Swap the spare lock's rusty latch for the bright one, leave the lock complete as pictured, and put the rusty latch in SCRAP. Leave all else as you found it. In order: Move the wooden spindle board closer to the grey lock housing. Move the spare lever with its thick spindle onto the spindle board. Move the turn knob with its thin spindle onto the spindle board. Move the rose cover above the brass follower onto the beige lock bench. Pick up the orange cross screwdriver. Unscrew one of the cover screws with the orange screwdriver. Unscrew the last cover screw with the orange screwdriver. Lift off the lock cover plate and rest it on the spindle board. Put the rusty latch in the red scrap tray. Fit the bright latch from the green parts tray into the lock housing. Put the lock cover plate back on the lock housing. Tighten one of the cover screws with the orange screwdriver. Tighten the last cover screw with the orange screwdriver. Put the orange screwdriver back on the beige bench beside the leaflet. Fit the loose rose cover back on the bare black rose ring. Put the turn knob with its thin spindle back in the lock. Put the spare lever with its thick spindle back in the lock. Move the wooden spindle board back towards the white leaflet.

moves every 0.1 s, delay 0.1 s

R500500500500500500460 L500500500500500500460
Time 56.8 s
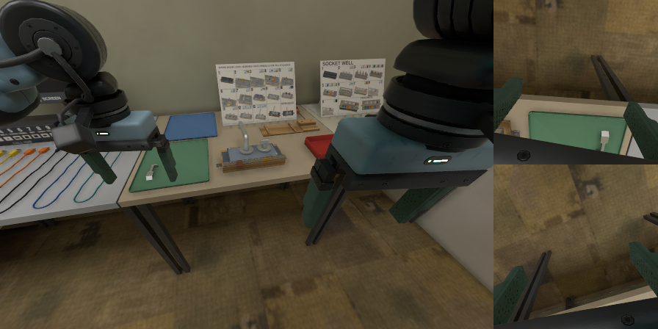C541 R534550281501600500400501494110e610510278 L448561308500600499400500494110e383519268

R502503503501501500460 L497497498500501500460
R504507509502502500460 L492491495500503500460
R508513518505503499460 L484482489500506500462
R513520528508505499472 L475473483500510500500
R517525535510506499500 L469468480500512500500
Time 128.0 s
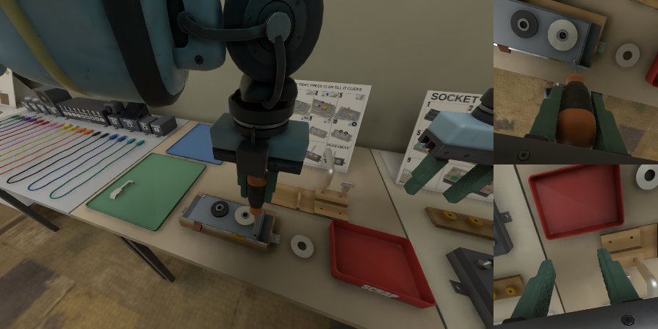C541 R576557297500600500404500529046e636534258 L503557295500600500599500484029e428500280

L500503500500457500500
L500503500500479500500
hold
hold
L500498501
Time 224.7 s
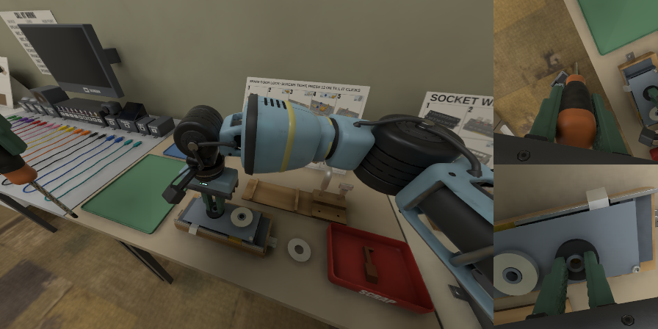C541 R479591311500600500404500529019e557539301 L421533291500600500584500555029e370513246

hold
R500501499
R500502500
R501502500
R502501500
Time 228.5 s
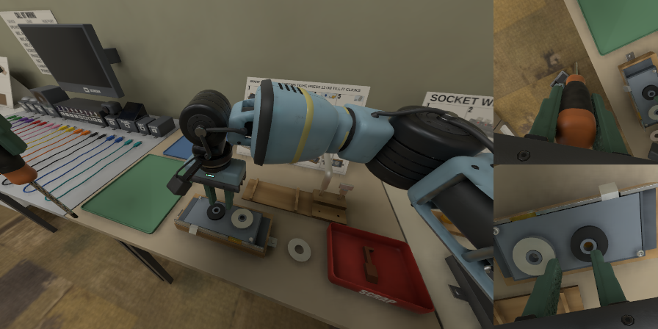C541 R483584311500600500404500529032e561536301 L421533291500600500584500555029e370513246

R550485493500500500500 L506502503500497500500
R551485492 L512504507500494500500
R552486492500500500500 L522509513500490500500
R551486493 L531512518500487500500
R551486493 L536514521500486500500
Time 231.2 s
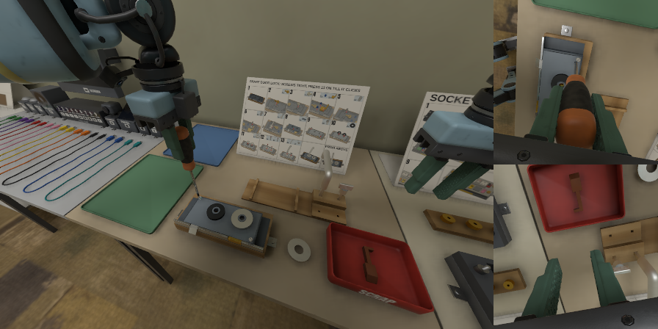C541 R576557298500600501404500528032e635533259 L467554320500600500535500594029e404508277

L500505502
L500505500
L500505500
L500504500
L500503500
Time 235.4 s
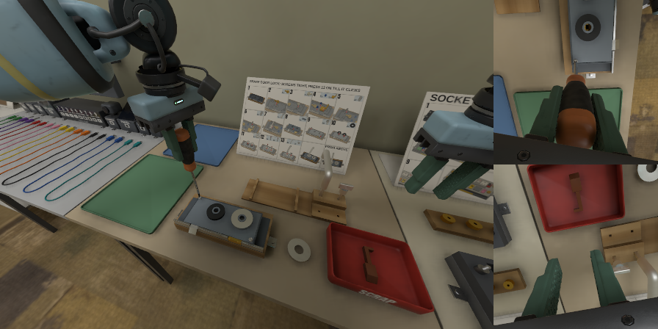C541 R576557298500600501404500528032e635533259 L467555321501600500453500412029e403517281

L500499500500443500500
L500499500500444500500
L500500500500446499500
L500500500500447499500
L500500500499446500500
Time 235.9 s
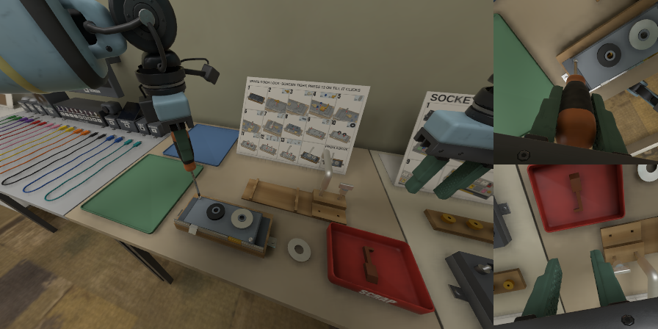C541 R576557298500600501404500528032e635533259 L467555321500600500553500415029e403512279

L500499499499445500500
L500499500500443500500
L500500500500443500500e502487494
L500500500500443500500
L500499500500443500500
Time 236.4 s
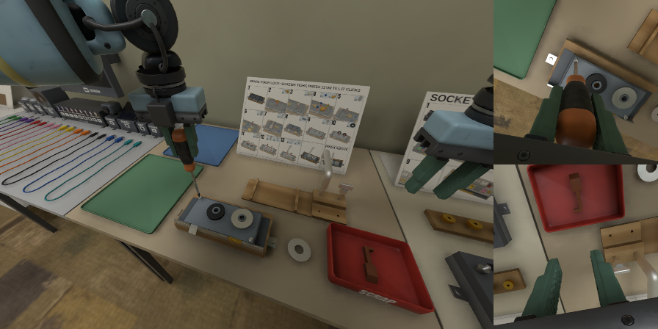C541 R576557298500600501404500528032e635533259 L467555321500600500600500504029e404508277

L500500499500443499500
L500499500500444499500e504487493
L500500500499444500500
L501499500500443500500
L501499500500443500500
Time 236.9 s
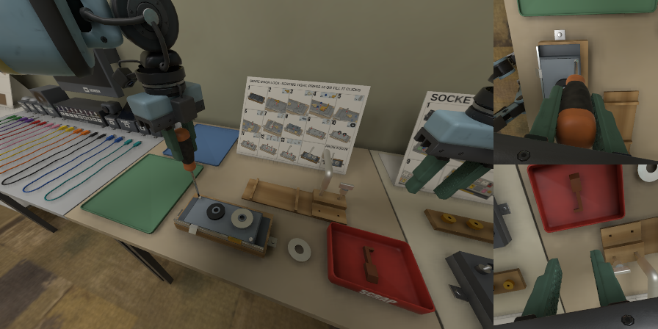C541 R576557298500600501404500528032e635533259 L467555321500600500544500590029e406501274

L500500500500445499500e507485492
L500502500500463499500
L500503500500485500500e499501501
L500505500
L499505500500501500500e495510505
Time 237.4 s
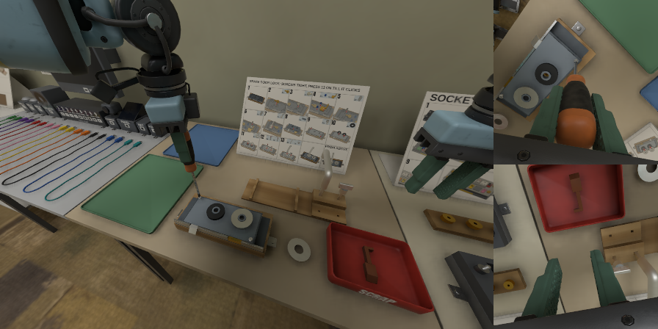C541 R576557298500600501404500528032e635533259 L467556321500600500480500598029e408496271

L499504500500517500500e493516508
L500503500500538500500e495512507
L499503500500551501500
L500503500500556501500
L499503500500557501500
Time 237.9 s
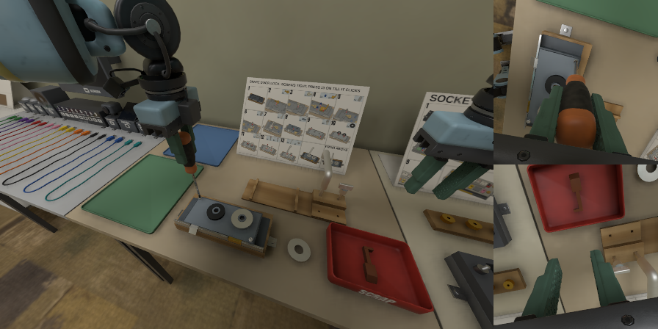C541 R576557298500600501404500528032e635533259 L467557321500600500536500593029e406502274

L499503500500558500500
L499503500500558500500e497511505
L499503501500558501500
L500503501500558501500
L499503501500558501500
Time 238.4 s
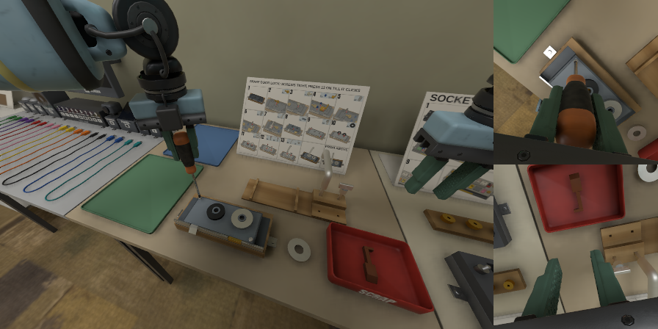C541 R576557298500600501404500528032e635533259 L467557321500600500597500524029e404508277

L499503500500558500500
L499503500500558500500e498510504
L500503500500558501500
L500503500500558501500
L500503501500558501500
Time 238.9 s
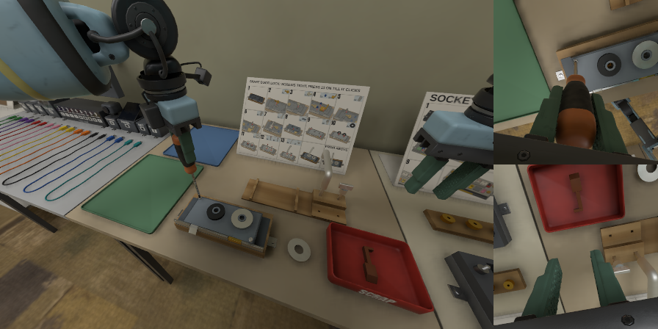C541 R576557298500600501404500528032e635533259 L467557321500600500559500419029e403514280

L500503501500558500500
L500503500500558500500e500508503
L500503500500558500500
L500503500500558501500
L500503500500558501500
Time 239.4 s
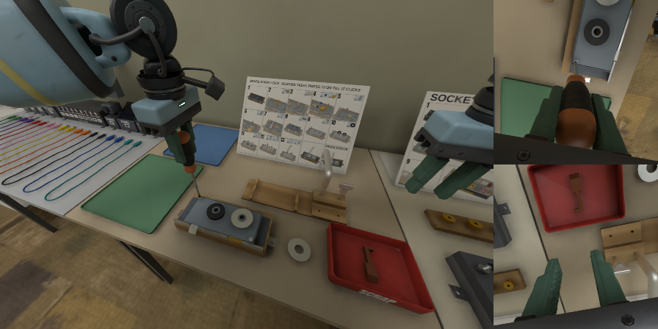C541 R576557298500600501404500528032e635533259 L467556321500600500457501410029e403519282

L500503500499558500500e500509503
L500503500499558500500
L500503500499543500500
L500503500499520500500
hold
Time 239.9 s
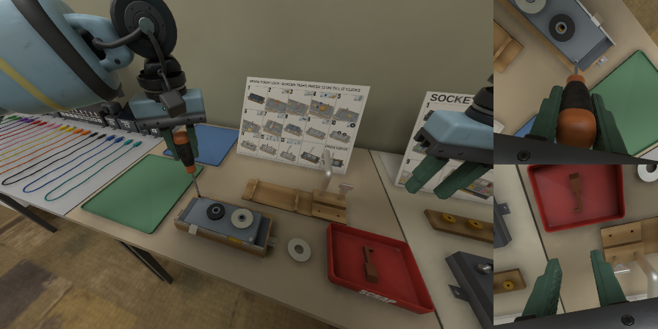C541 R576557298500600501404500528032e635533259 L467557322500600500402501478029e403523283

hold
L501499499e501495499
L501495499500497500500e501486496
L500494499500477500500e501483495
L500496500499455500500e499486494
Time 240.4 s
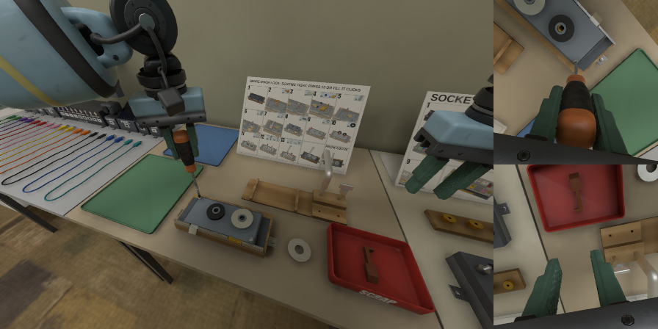C541 R576557298500600500404500528032e635533259 L467555321500600500404500473029e403521282

L500499501499445500500
L500500501500444500500
L499500500500443500500
L499499500500443499500e499489495
L500499500500443499500
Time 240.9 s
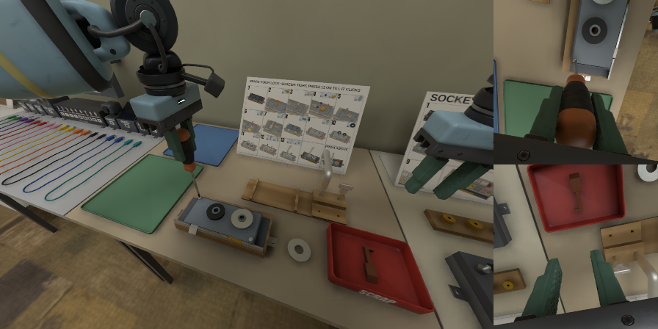C541 R576557298500600500404500528032e635533259 L467555321500600499473499404029e403516281

L500499500500443500500
L500500500500445500500
L500500500500447500500
L500500499500446500500
L500499499500445500500
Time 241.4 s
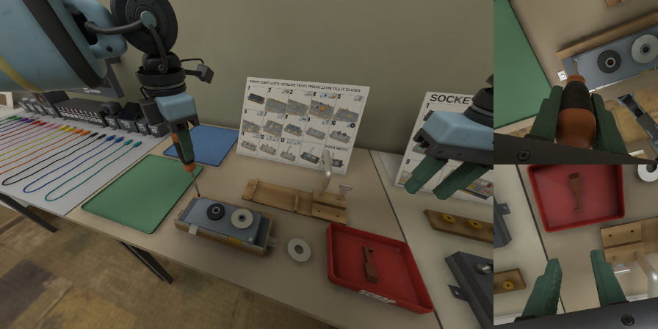C541 R576557298500600500404500528032e636533259 L467555322500600500569500428029e404511278

L500500500500444500500
L500500500500443499500e502488494
L500500500500443499500
L500499499500443500500
L500499500499443500500e505487494
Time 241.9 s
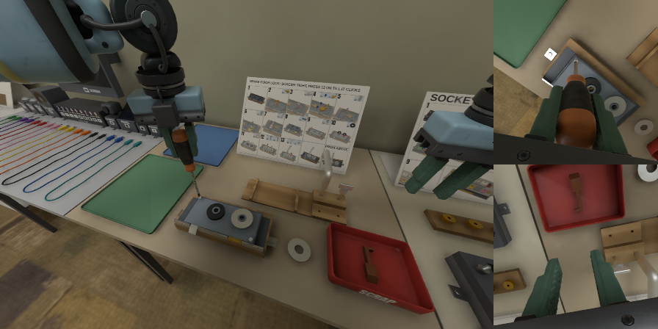C541 R576557298500600501404500528032e635533259 L467555321500600500597500525029e404505276

L500500500499443500500
L501499500500443500500
L501499500500444500500e506486492
L500500500500444499500
L500500500500445499500
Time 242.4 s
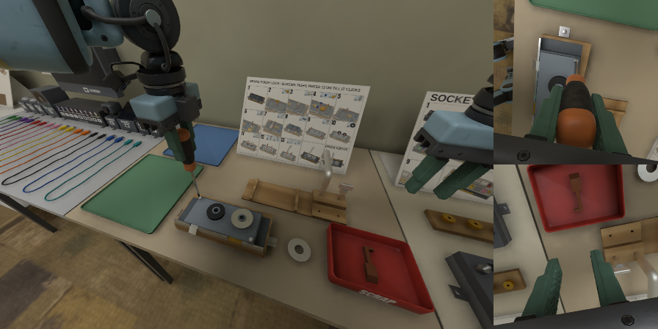C541 R576557298500600500404500528032e635533259 L467555321500600500524500597029e408498272

L500501500500462500500
L500503500500484500500
L500505500e497506504
L500505500500502500500e494510506
L500504500500520500500e491520511
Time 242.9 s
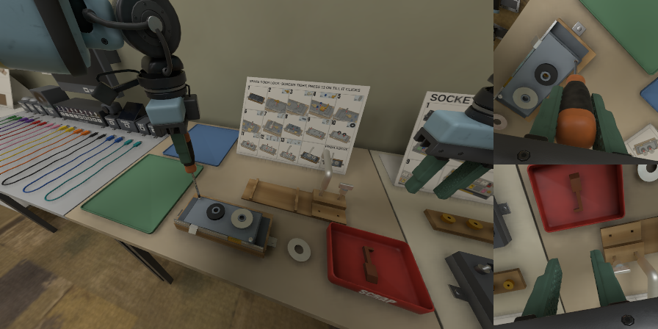C541 R576557298500600501404500528032e635533259 L467557321500600500480500598029e409496271

L500503500500542500500e489526513
L499503500500554500500
L499503500500557500500
L499503500500557501500
L499503500500558501500
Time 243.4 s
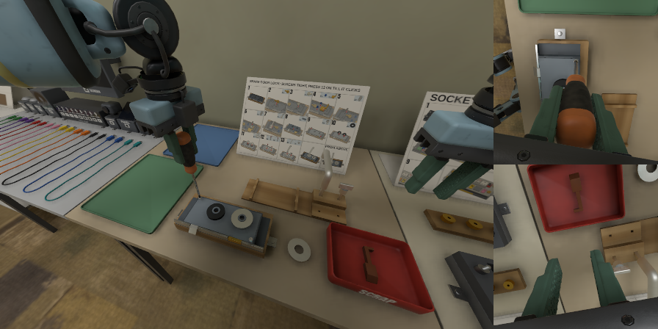C541 R576557298500600501404500528032e635533259 L467557321500600500558500581029e404506276

L499503501500558501500
L499503501500558500500
L499503501500556500500e498510504
L499503500500554501500e499505502
L500503500500554501500
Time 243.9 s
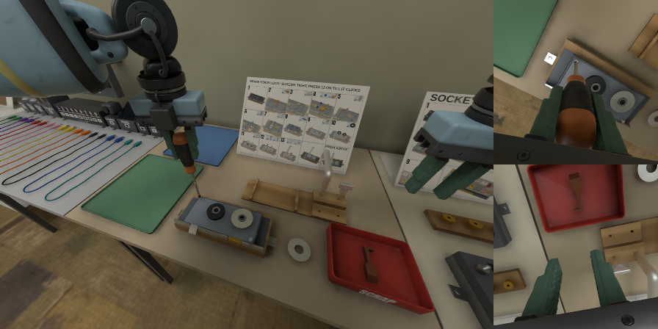C541 R576557298500600501404500528032e635533259 L467557321501600500599499489029e403512279

L500503500500556501500e500507503
L499503501500557500500
L500503501500558500500
L500503501500558501500
L500503500500558501500e500507503
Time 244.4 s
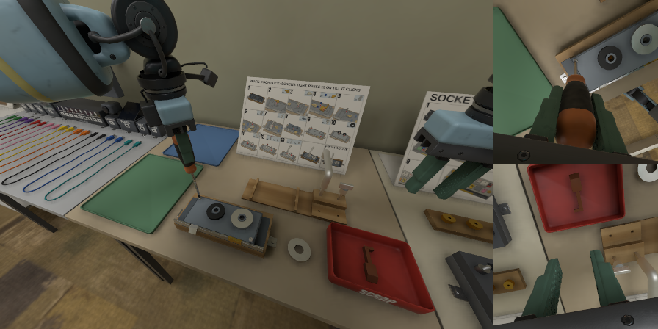C541 R576557298500600501404500528032e635533259 L467557322500600500540500409029e403516281

L500503500500558500500
L500503500500558500500
L500503500500557500500
L500503500500558500500
L500503500500558500500e501507503
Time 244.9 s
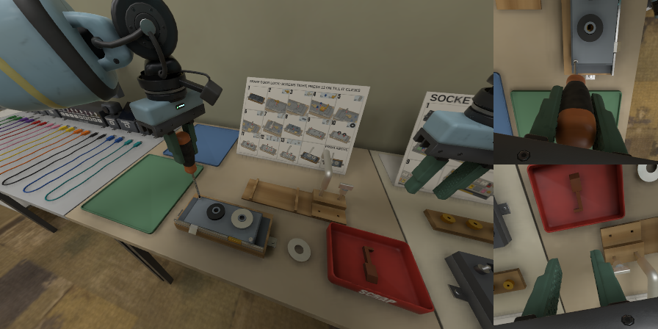C541 R576557298500600501404500528032e635533259 L467557322500600500439500420029e403521282

L501503500500558501500
L501503500500543501500
L500503500499520500500
hold
hold
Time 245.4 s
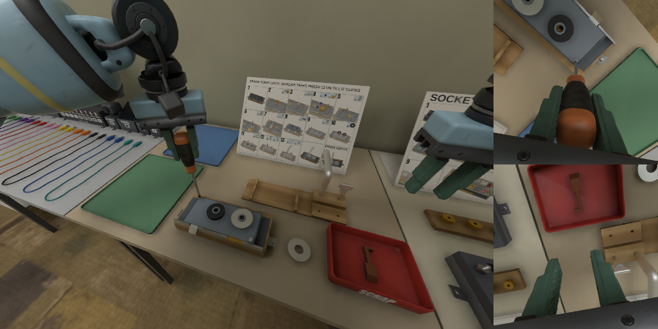C541 R576557298500600501404500528032e635533259 L467557322500600500402500479029e403524284

hold
L500499500e501495499
L500495500499497500500e500488496
L500494500500477500500e500485495
L500497500500455500500e500486495
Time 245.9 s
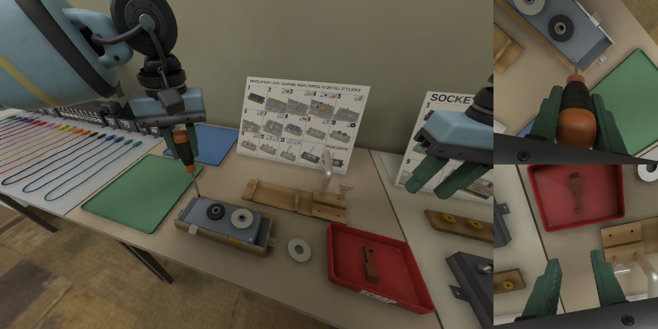C541 R576557298500600501404500528032e635533259 L467556322500600500404500473029e403521283

L500499500500445500500
L500499500500443499500
L500500500500443499500
L499500500500443500500e500489495
L500499500500443500500
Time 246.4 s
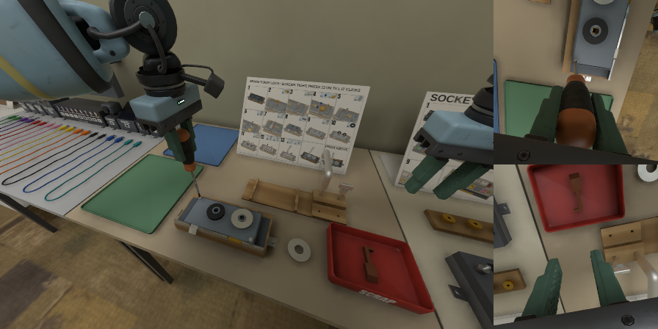C541 R576557298500600501404500528032e636533259 L467556322500600500473500404029e403516281

L500499500500443500500
L500500500500446499500
L500500500500447499500
L500499499500446499500
L500499499499445500500
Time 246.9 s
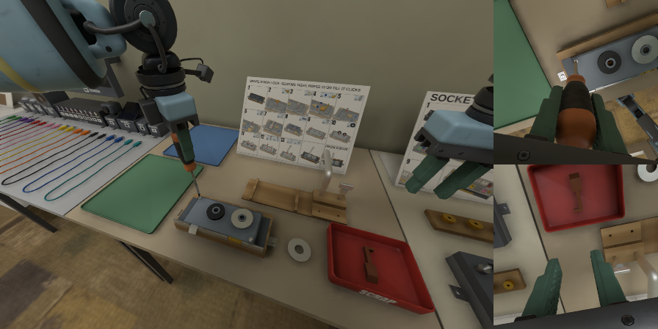C541 R576557298500600501404500528032e636533259 L467555321500600500569500428029e403511279

L500500500499444500500
L500500500500443500500e503486494
L500499500500443500500
L500499500500444500500
L500500500500443500500
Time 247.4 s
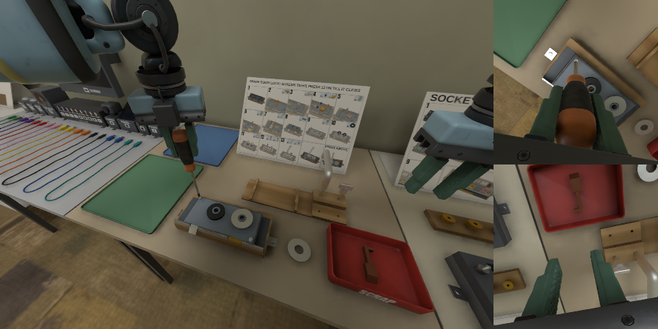C541 R576557298500600501404500528032e635533259 L467555321500600500597500525029e405506276

L500500500500443499500e504486493
L500500500500443499500
L500499499500443500500
L501499499499443500500
L501500500500445499500e507486492
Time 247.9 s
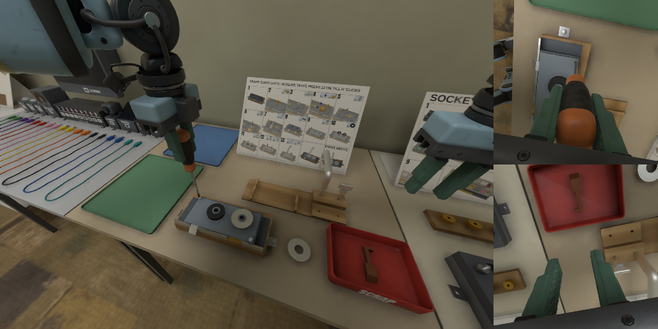C541 R576557298500600501404500528032e635533259 L467556321500600500524500597029e407499273

L500502501500462500500
L500503500500485500500e500501501
L500505500
L499506500500501500500e495510505
L500503500500519500500e492518510
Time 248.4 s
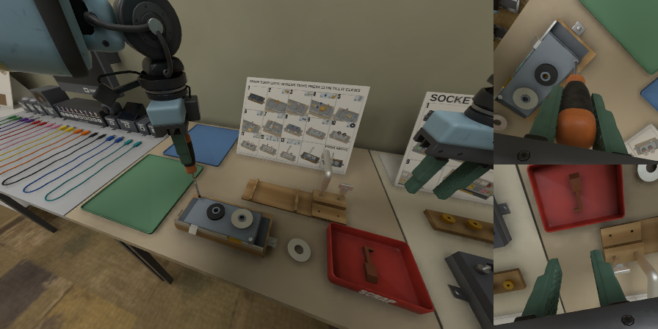C541 R576557298500600501404500528032e636533259 L467557321500600500480500598029e408496271

L499503500500542501500e489527514
L499503500499555500500
L498503501499557500500
L499503500500558500500
L499503500500558501500
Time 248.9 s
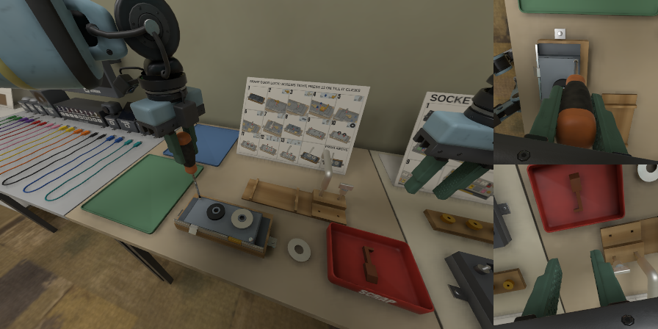C541 R576557298500600501404500528032e635533259 L467557321500600500558500581029e404507277

L499503500500558501500
L499503500500558501500e498510504
L499503500500556500500
L499503501500554501500e499506502
L500503501500554501500
